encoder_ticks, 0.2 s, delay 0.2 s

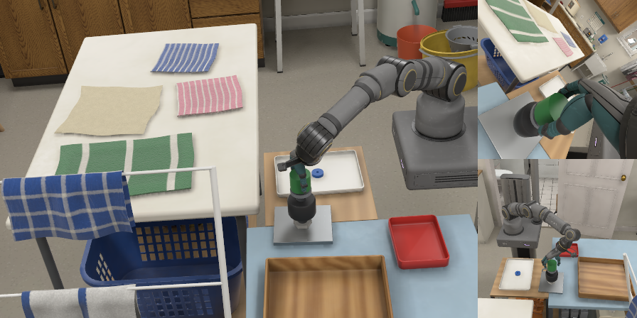R joints -47 56 3 42 -32 103 124, 462 309 159, 0 0 -100, 23 -97 0, 59, tips 13 3 105, 17 75 105, 4 75 106. Torso joints 576. Base. Camera 467 1647 1221, 8 -80 -59, -99 -3 -10
1514,2681,2078,2530,1681,3224,3457,59,13,3,105,17,75,105,4,75,106,576,0,0,2048

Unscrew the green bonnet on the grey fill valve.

1515,2716,2073,2469,1698,3269,3487,50,13,9,105,17,69,105,4,68,106,576,0,0,2048
